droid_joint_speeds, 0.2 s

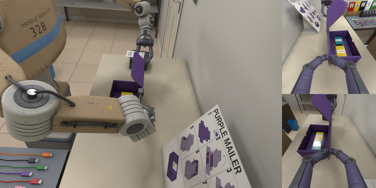R joints 72 39 -88 64 -48 43 122, 471 -167 175, 1 84 -54, 100 0 2, 0, tips 0 -5 146, 0 9 146. L joints 72 38 -88 63 -47 43 122, 472 161 174, 1 -84 -54, -100 1 -2, 0, tips 0 6 146, 0 -8 146. Torso joints 584. Base. Camera 460 -692 702, 1 75 -66, 100 4 6

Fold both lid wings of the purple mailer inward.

[-0.01, 0.01, 0.00, 0.01, 0.02, -0.02, -0.02, 1.00, 0.000, 0.000, 0.000, 0.000, 0.000, 0.000, 0.00, 0.00, 0.00, 0.00, 0.00, 0.00, 0.00, 1.00, 0.000, 0.000, 0.000, 0.000, 0.000, 0.000, 0.000, 0.000, 0.000, 0.00]
